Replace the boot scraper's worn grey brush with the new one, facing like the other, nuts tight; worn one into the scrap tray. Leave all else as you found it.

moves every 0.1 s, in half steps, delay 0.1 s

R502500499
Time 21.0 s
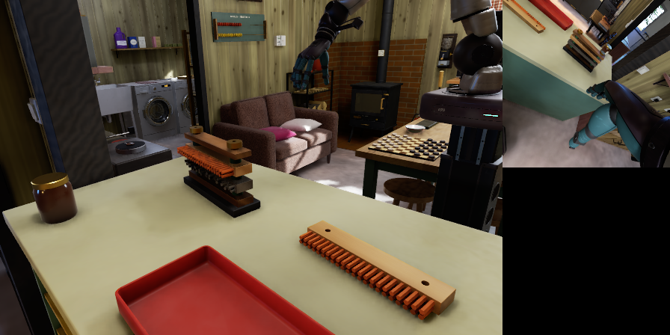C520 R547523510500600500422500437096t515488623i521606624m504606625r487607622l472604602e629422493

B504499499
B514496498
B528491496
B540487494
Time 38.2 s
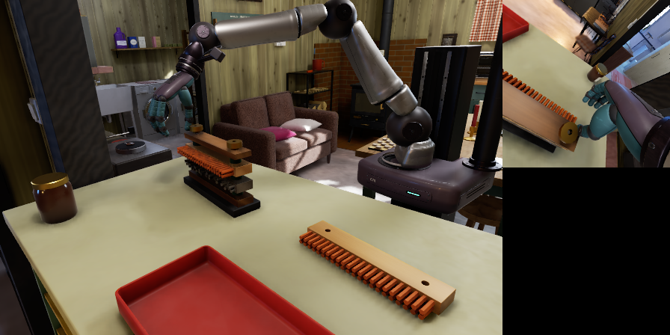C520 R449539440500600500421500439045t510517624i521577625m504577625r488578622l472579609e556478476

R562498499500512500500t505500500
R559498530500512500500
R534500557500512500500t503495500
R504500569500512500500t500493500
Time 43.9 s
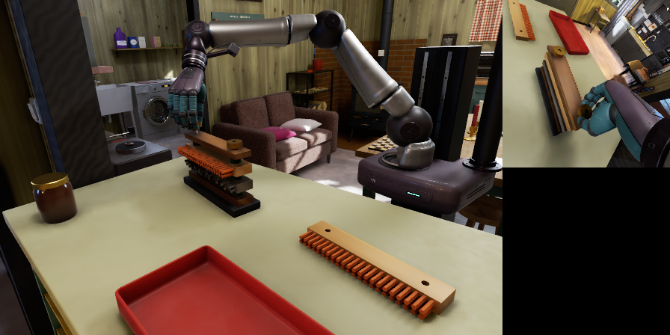C520 R461537448500600500479500402024t515528624i522567625m504568625r487563622l473565609e550485487

hold
hold
hold
R504498498
hold
hold
R504496498
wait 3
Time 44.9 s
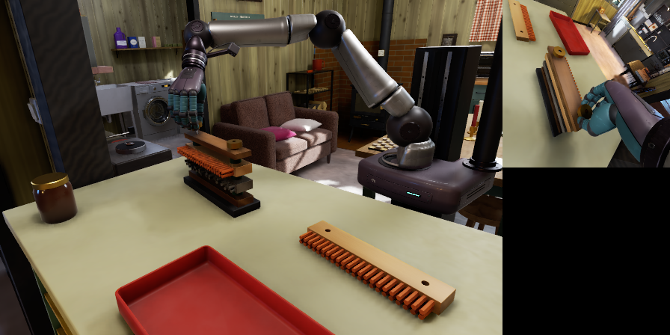C520 R461537447500600500479500402024t515528624i522567625m504568625r487563622l473565609e551485486

R504488500
R505476502500502500500
R513466509500508500500
R523466520500514500500
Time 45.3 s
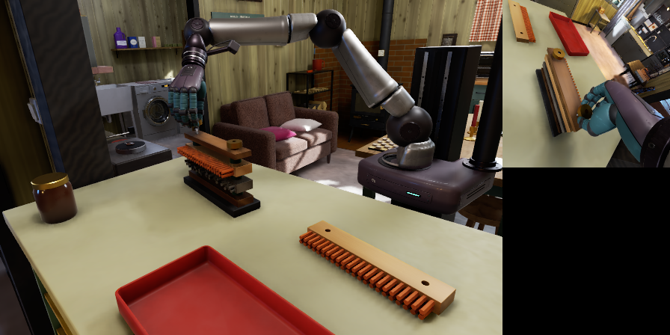C520 R462534447501600500478500402024t515528624i522567625m504568625r487563622l473565609e552484486

R540472536500526500500
R555484549500534500500
R565500558500542500500m500493497
R569518560500544500500
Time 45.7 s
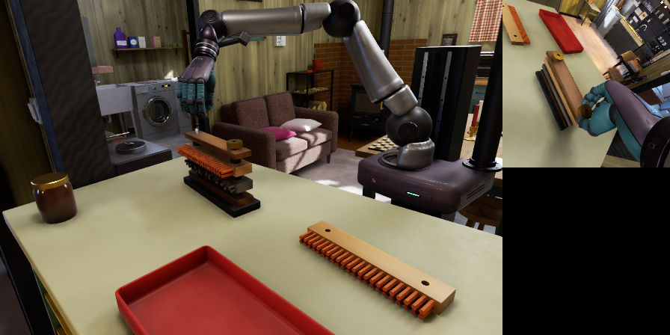C520 R469531455500600500461500408024t515528624i522567625m504568625r487563622l473565609e565476487

R566550559500544500500
R560580556500540500500
R548606546500532500500
R539622535500524500500
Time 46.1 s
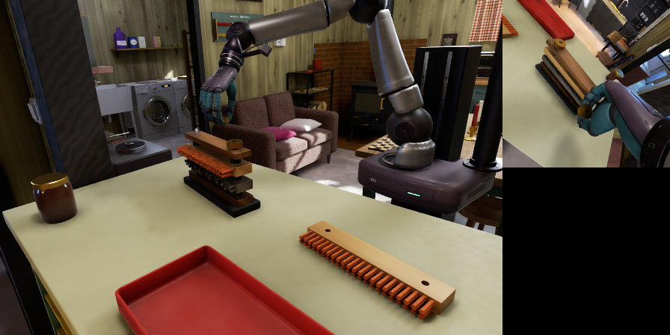C520 R480543464500600500440500420024t515528624i522567625m504568625r487563622l473565609e578469486

R526630523500516500500
R519630516500510500500
R511616508500506500500
R506598504
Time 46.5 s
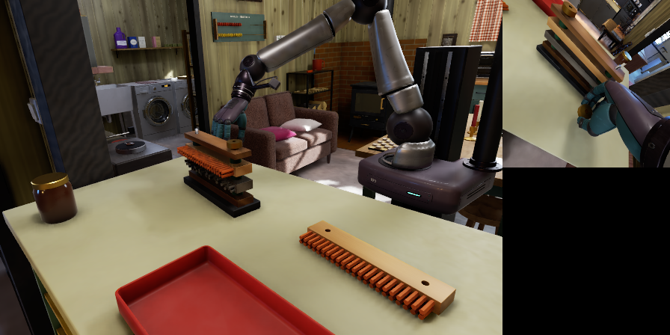C520 R483565467501600499434500425024t515528624i522567625m504568625r487563622l473565609e576471489

R504568500
R503542501
R502520499
hold
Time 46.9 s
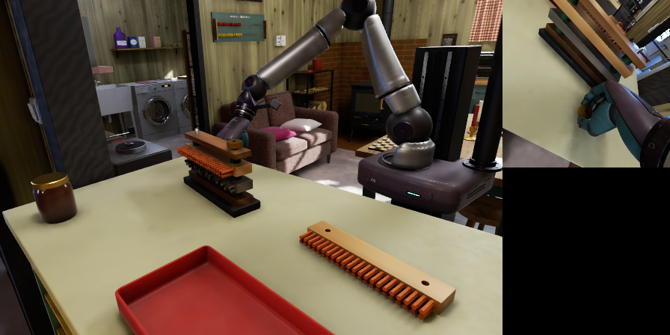C520 R483575467501600500433500425024t515528624i522567625m504568625r487563622l473565609e572474493

R502500499
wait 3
Rt502518494m500492497
R501498502
hold
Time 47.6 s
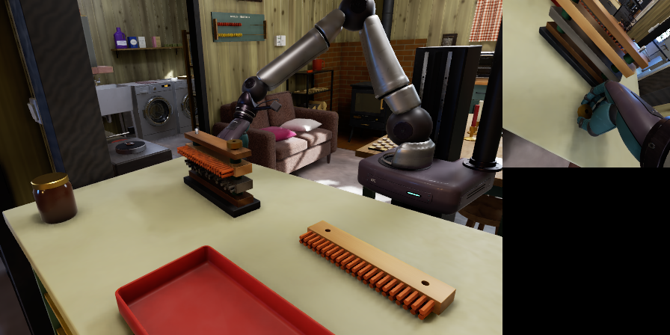C520 R483575467501600500433500425024t515528624i522567625m504568624r487563622l473565609e572474493

hold
hold
Rt501514496i499491498m501495498
R500496500t500505499i500497499m500498499
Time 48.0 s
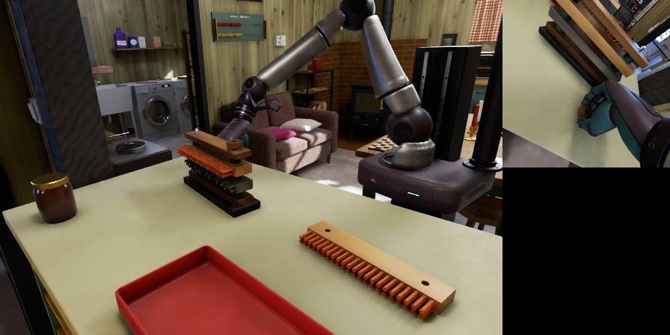C520 R483575468501600500433500425024t516528624i521567625m504568624r487563622l473565609e572474493

Rt500499500i500501500m500501500r500501500l500501500
R502494499t500497500i500503500m500503500r500504500l500504500
R503484501t500495500i500505500m500505500r500506500l500506500
R503468501t500490500i500509500m500509500r500511500l500513500
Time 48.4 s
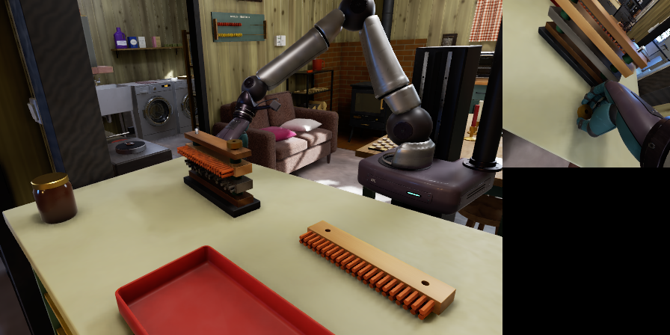C520 R483574468501600500433500425031t515525624i522570625m504571624r487566622l472568609e572474492

R502436499501502502500i500507500m500506500r500511500l500511500
R504408494t500495500m500503500
R504382485500508500500m500500501
R506370475500512500500m500500501
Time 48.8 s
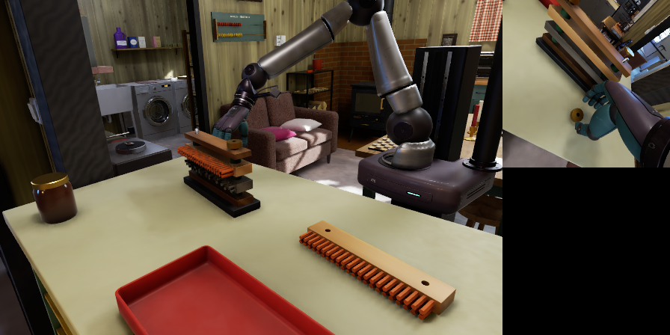C520 R483561467500600500432500427045t515517624i522577625m504577625r487577622l472579609e578470487

R506370457500520500500
R507376441500528500500
R508394423500536500500
R509412412500542500500
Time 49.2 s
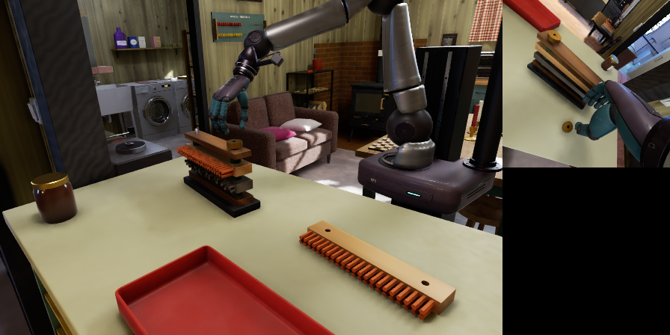C520 R484539458500600500422500438045t515517624i522577625m504577625r487577622l472579609e588465476

R510436404500546500500
R509454403500548500500
R509470403498548501500
R509480403498548501500
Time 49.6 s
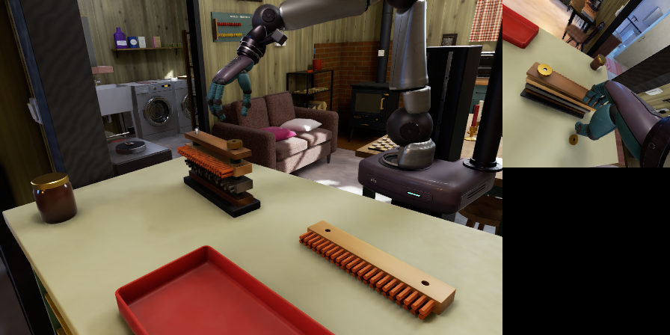C520 R485530441500600501408500461045t515517624i522577625m504577625r487577622l472579609e595463469

R509490403498548501500
R507498404500548500500
R507506404500548500500
R507512408498548501500
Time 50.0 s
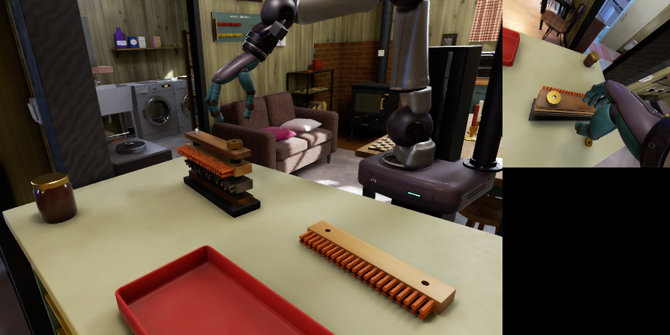C520 R486530424501600500401501488045t515517624i522577625m504577625r487577622l472579609e593463466

R507522421499542503500
R506532437499532503500
R504540463500520500500e464506489
R502540481e473504495
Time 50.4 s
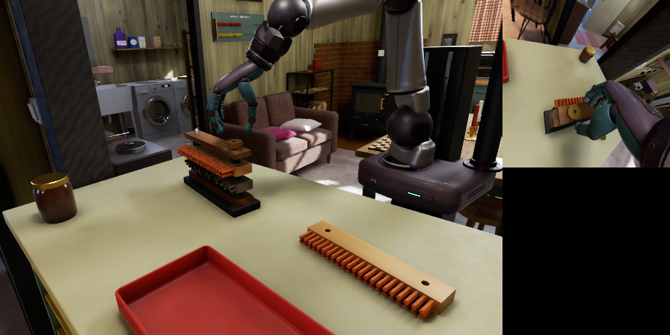C520 R487535412500600500400500509045t515517624i522577625m504577625r487577622l472579609e586465463

R501532497e485502501
R501522502
hold
hold
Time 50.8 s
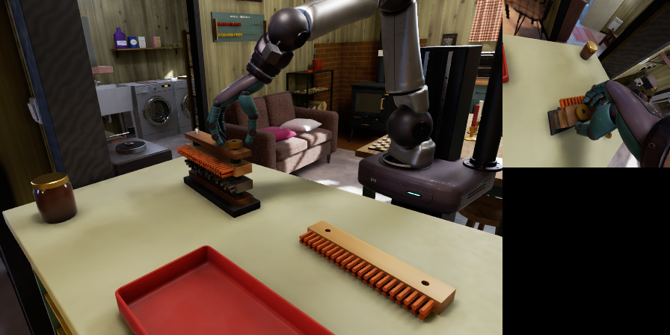C520 R487539411500600500401500510045t515517624i522577625m504577625r487577622l472579609e584465462

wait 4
R502500504
hold
hold
hold
Rt500505501i499495500m500494500r500493500l500494500
Rt500511501i499488500m500488500r500488500l500488500
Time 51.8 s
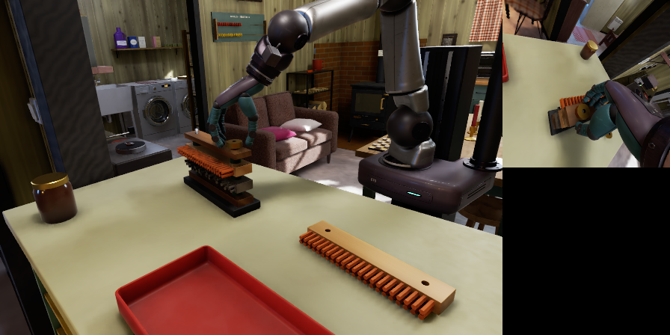C520 R487540412500600500401500510045t515517624i522577625m504577625r487577622l472579609e584465462

Rt500511500m500489500l500489500
Rt500505499i500498500m500498499r500495499l500495500
Rt501518495i500492498m500497498r500497499l500497500
Rt503531489i500484495m500494497
